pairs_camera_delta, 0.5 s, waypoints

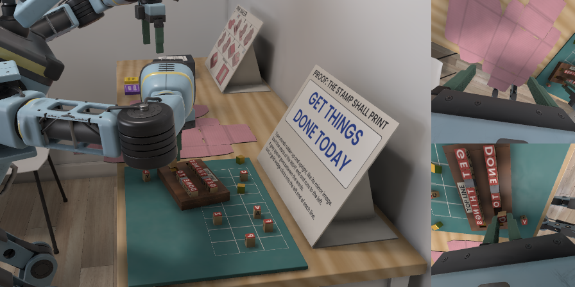R -107 32 1227, 0 91 41, -86 21 -47, 17. L -184 -291 1478, -1 91 41, 42 38 -83, 110. Base. Camera 620, 1 -91 -41

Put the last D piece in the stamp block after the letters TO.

R: position x=+12 y=+1 z=+3 rotation rx=+0.1 ry=+7.4 rz=+3.3 grip=-3 | L: position x=+0 y=+0 z=+0 | base forward=+0 left=+0 turn_left=+0.0
